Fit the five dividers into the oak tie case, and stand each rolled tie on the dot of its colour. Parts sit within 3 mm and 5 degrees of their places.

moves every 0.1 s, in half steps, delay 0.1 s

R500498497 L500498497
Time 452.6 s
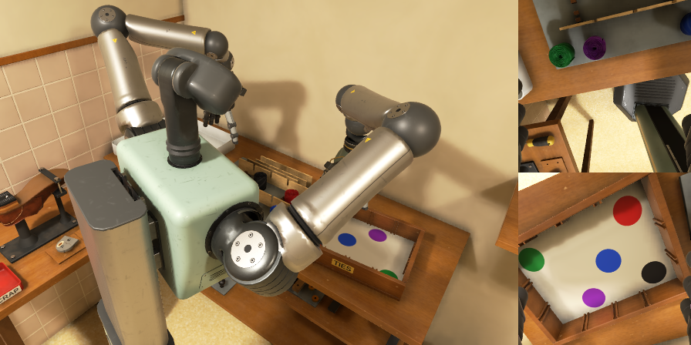C535 R566666475501600499442501581126t500425645i523574647m500574647r477574647e565574403 L472652535500600499558499419126t500576645i523426647m500426647r477426647e398565522

R500496497 L500494497
R500488497e500490503 L500486497e504488501
R500474497e500478503 L498474496e503474502
R498464496e500466503 L498464496e503464502
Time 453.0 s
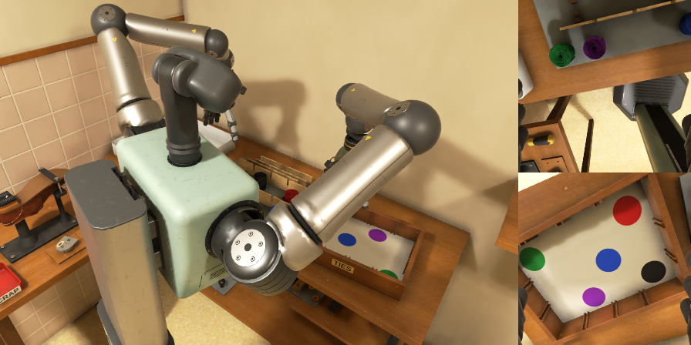C535 R566665476501600499442501581126t500425645i523574647m500574647r477574647e564573403 L472650535500600499558499419126t500576645i523426647m500426647r477426647e398564522

R499456494e499460502 L498456496e504458501
R501448496e497456500 L500448497e505454496
R500450497e498458503 L500450497e506454499
R500454497e499460504 L501454496e504456501
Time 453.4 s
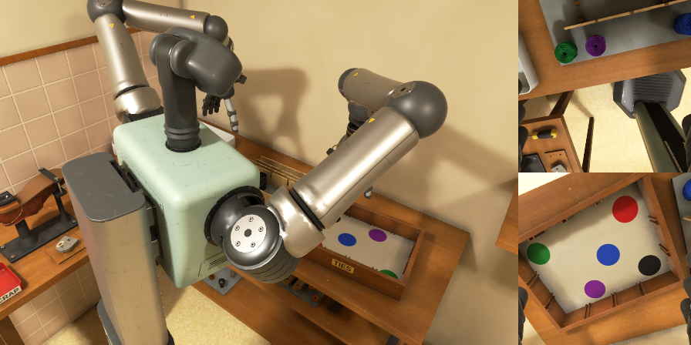C535 R566654476501600499442501581126t500425645i523574647m500574647r477574647e564564403 L472640535500600499558499419126t500576645i523426647m500426647r477426647e398556521

R500456497e499460504 L501456496e504456501
R500458497e500460503 L500456497e504458501
R498460496e500462503 L498460496e505460504
R498460496e500462503 L498460496e503460502
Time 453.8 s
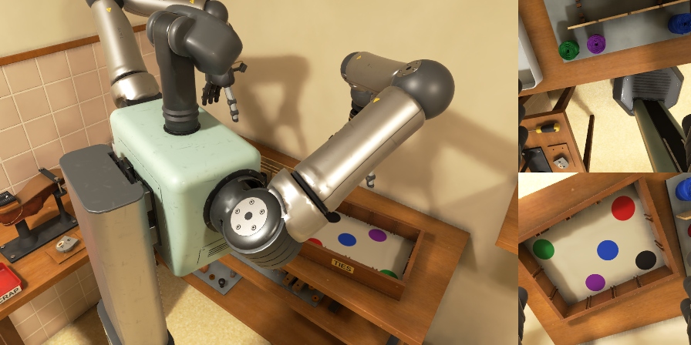C535 R566645476501600499442501581126t500425645i523574647m500574647r477574647e564555403 L472630535500600499558499419126t500576645i523426647m500426647r477426647e398546521

R500458497e500460503 L498456496e504458501
R501456496e498458503 L500454497e504456501
R501456496e499460502 L501456496e506456502
R500458497e500460503 L501458496e506458502
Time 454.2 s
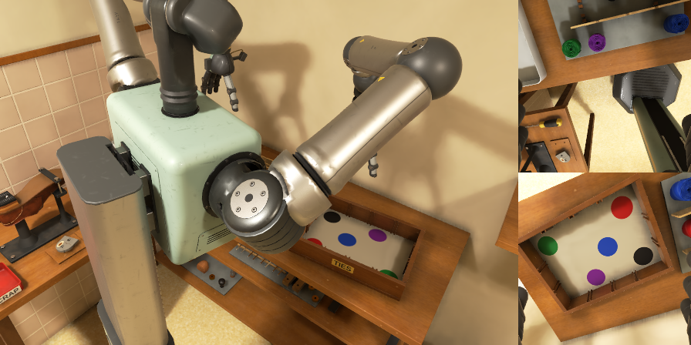C535 R566636475501600499442501581126t500425645i523574647m500574647r477574647e564546403 L472621535500600499558499419126t500576645i523426647m500426647r477426647e398538521

R500460497e500462503 L500460497e505458504
R498460496e500462503 L498460496e505458504
R498456496e500460503 L498456496e504456501
R500456497e499460504 L498454496e504456501
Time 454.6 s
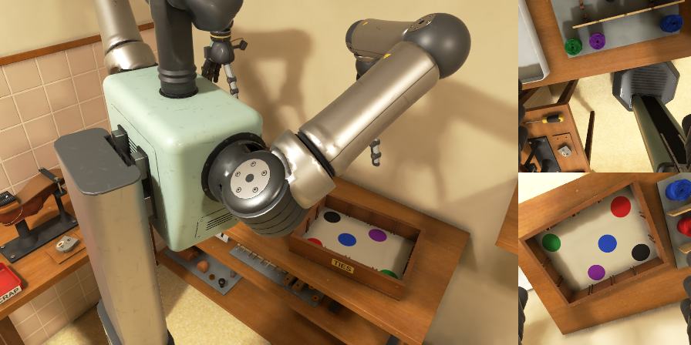C535 R566627476501600499442501581126t500425645i523574647m500574647r477574647e564537403 L472613535500600499558499419126t500576645i523426647m500426647r477426647e398529521

R501458496e499460504 L501458496e505458504
R499468494e502466504 L501468496e507462507
R498480496e502476504 L500480497e505474506
R500492497 L500490497
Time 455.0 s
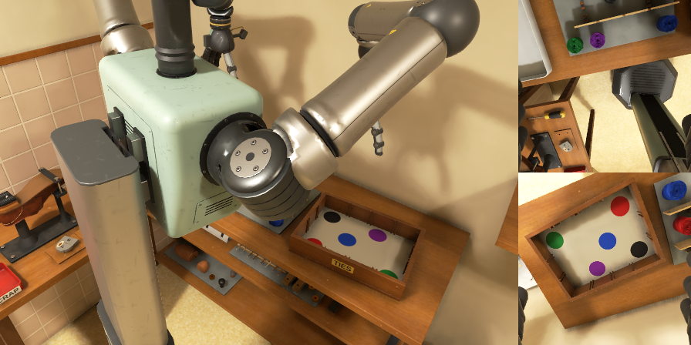C535 R566620475501600499442501581126t500425645i523574647m500574647r477574647e564529403 L472605535500600499558499419126t500576645i523426647m500426647r477426647e398520522

hold
hold
hold
hold
hold
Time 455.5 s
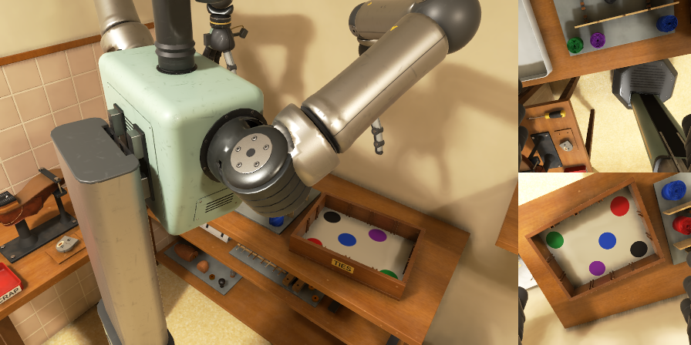C535 R566620476501600499442501581126t500425645i523574647m500574647r477574647e565527403 L472605535500600499558499419126t500576645i523426647m500426647r477426647e398519522

B501502506
B503506517
B505511530
L495500504 B507515542
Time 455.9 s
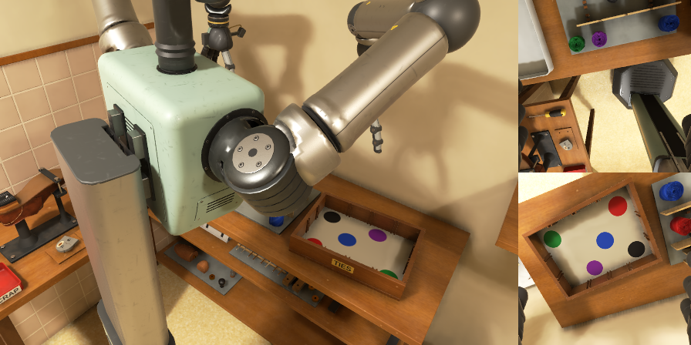C535 R565619478500600500440501580126t500425645i523574647m500574647r477574647e564527407 L469604536500600499560499420126t500576645i523426647m500426647r477426647e395518522

R494498505 B509519552
B510523561
B510526568
B511527573
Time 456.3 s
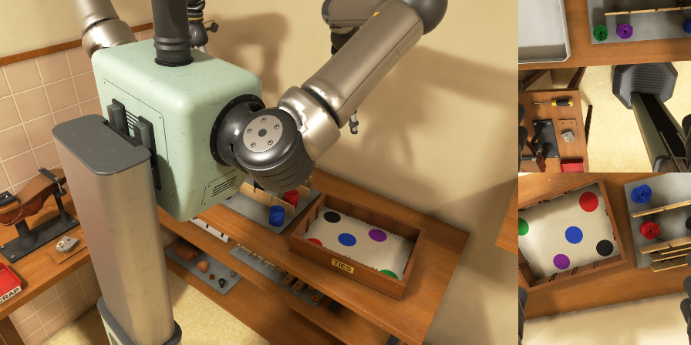C535 R551620504500600499429501570126t500425645i523574647m500574647r477574647e561527432 L448605546500600499572499430126t500576645i523426647m500426647r477426647e377518520

B512528576
B512528578
B511528576
B511526572
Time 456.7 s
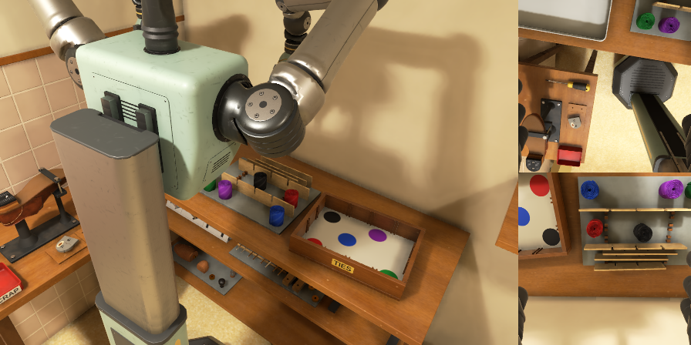C535 R522619536501600499415501552126t500425645i523574647m500574647r477574647e549527469 L412605554501600499585499448126t500576645i523426647m500426647r477426647e349519513

B510525568
B509523562
B508520553
B507515543
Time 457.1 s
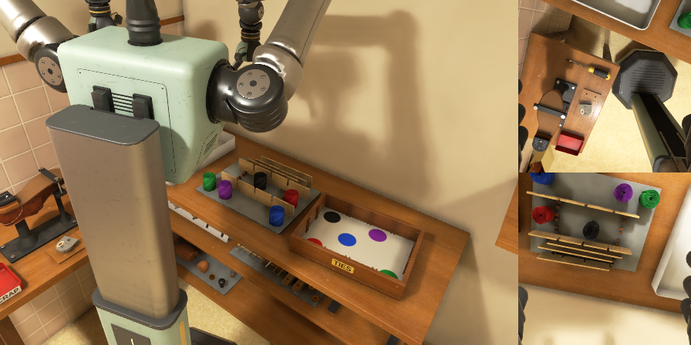C535 R490619559501600499406501534126t500425645i523574647m500574647r477574647e531527498 L379605555501600499594499467126t500576645i523426647m500426647r477426647e326519501

B506511532
B504507520
hold
hold
